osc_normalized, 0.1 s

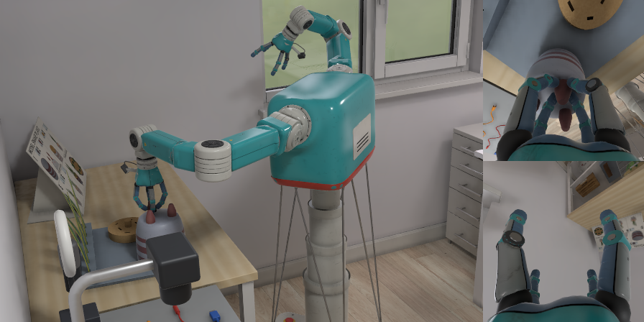R 329 -278 434, 64 1 -76, 53 72 46, 126, tips 0 -73 123, 72 0 123, 0 72 123, -72 0 123. L 364 504 159, 0 1 -100, 68 -74 -1, 23, tips 0 17 123, 18 0 123, 0 -19 123, -18 0 123. Base. Camera -674 1853 920, 44 -82 -35, -89 -46 -5

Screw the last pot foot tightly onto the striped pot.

[0.000, 0.000, 0.000, 0.000, 0.000, 0.000, -1.00, 0.000, 0.000, 0.000, 0.000, 0.000, 0.000, 0.000, 0.000, 0.000, 0.000, 0.000, 0.000, -0.001, -0.002, -0.004, 0.000, 0.000, 0.000, 0.92, 0.000, -0.008, -0.007, -0.007, 0.000, -0.005, 0.000, 0.007, -0.008, 0.008, 0.000, -0.009, 0.000, 0.000, 0.000]
